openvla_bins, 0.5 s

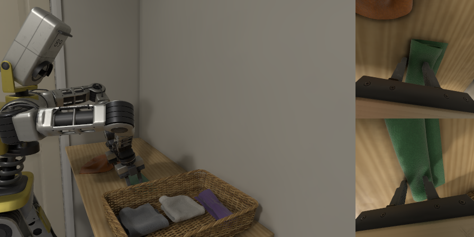R -183 293 1033, 20 92 33, 86 -32 40, 39. L -268 260 1172, 19 93 32, 86 -31 40, 39. Base. Camera 532, 4 -98 -21

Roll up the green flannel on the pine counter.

128 132 129 127 128 129 76 128 130 128 128 126 127 76 128 128 128
